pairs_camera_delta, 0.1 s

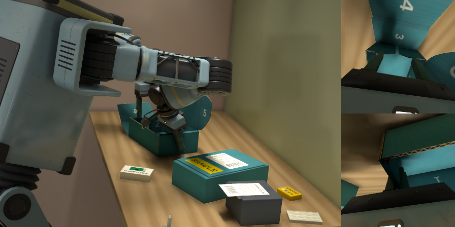R 31 109 1888, 28 86 44, -49 -27 83, 9. L -77 1 2059, -5 96 27, 89 -8 45, 76. Base. Camera 1444, 7 -96 -27

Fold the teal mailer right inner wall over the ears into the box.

R: position x=+1 y=+1 z=+1 rotation rx=+1.4 ry=+0.2 rz=-2.2 grip=-9 | L: position x=-3 y=+10 z=+4 rotation rx=-0.1 ry=-0.8 rz=+0.9 grip=+1 | base forward=+0 left=+0 turn_left=+0.0
